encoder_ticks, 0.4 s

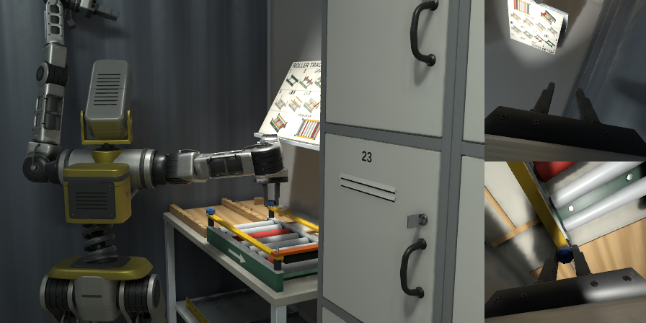R joints 70 115 -66 117 -81 91 167, 239 -506 109, 1 -2 -100, -28 96 -2, 27. L joints 168 -7 128 19 112 103 162, 312 44 757, 40 -87 -28, 88 45 -13, 41. Torso joints 357. Camera -1574 -544 551, 98 8 -16, 7 -100 -1
2845,3358,1300,3377,1125,3088,3953,27,3961,1965,3507,2269,3322,3214,3892,41,357

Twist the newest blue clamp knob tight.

2847,3360,1301,3382,1121,3084,3955,38,3961,1965,3507,2269,3322,3214,3892,41,357
